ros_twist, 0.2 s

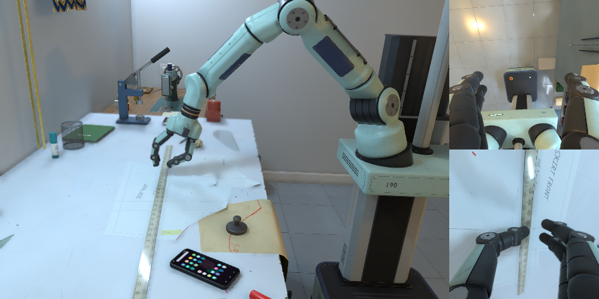R 66 -867 50, 2 -34 -94, 8 -94 34, 21, tips 0 -1 171, 15 43 180, -15 43 179. L 527 -73 295, 0 0 -100, 0 -100 0, 152, tips 0 92 177, 15 -91 178, -15 -91 178. Camera 1205 -692 526, -94 0 -35, -1 100 4

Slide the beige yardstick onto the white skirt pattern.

right_twist: {linear: {x: 0.000, y: 0.002, z: 0.008}, angular: {x: 0.00, y: 0.00, z: 0.00}}
right_gripper: {position: 0.022}
right_thumb: {thumb_x: 0.000, thumb_y: 0.000, thumb_z: 0.000}
right_index: {index_x: 0.000, index_y: 0.000, index_z: 0.000}
right_middle: {middle_x: 0.000, middle_y: 0.000, middle_z: 0.000}
left_twist: {linear: {x: 0.000, y: 0.000, z: 0.000}, angular: {x: 0.00, y: 0.00, z: 0.00}}
left_gripper: {position: 0.152}
left_thumb: {thumb_x: 0.000, thumb_y: 0.000, thumb_z: 0.000}
left_index: {index_x: 0.000, index_y: 0.000, index_z: 0.000}
left_middle: {middle_x: 0.000, middle_y: 0.000, middle_z: 0.000}
